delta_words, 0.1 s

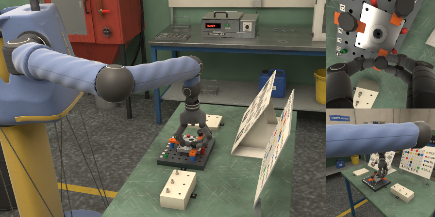R 80 866 1484, 1 100 -1, 100 -1 -4, 21, tips 0 -24 158, 15 20 160, -15 20 160. Base. Camera 945, -3 42 91, 100 6 0

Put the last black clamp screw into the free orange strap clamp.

R down 2 near 1 cw 18 close 15t500503499i500498499m500498499 B500500500
